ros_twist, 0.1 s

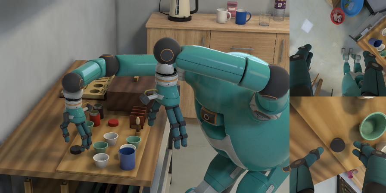R 628 -181 47, 1 0 -100, -34 94 0, 76, tips 0 -46 145, 12 48 147, -12 47 147. L 547 275 273, 0 0 -100, 0 -100 0, 126, tips 0 75 145, 12 -74 147, -12 -74 147. Base. Camera 1206 1230 876, -48 -78 -39, -85 53 0

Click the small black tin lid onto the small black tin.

right_twist: {linear: {x: -0.001, y: -0.009, z: -0.030}, angular: {x: 0.00, y: 0.00, z: 0.00}}
right_gripper: {position: 0.072}
right_thumb: {thumb_x: 0.000, thumb_y: 0.000, thumb_z: 0.000}
right_index: {index_x: 0.000, index_y: -0.011, index_z: 0.000}
right_middle: {middle_x: 0.000, middle_y: -0.014, middle_z: 0.000}
left_twist: {linear: {x: 0.000, y: 0.000, z: 0.000}, angular: {x: 0.00, y: 0.00, z: 0.00}}
left_gripper: {position: 0.126}
left_thumb: {thumb_x: 0.000, thumb_y: 0.000, thumb_z: 0.000}
left_index: {index_x: 0.000, index_y: 0.000, index_z: 0.000}
left_middle: {middle_x: 0.000, middle_y: 0.000, middle_z: 0.000}
cmd_vel: {linear: {x: 0.000, y: 0.000}, angular: {z: 0.00}}
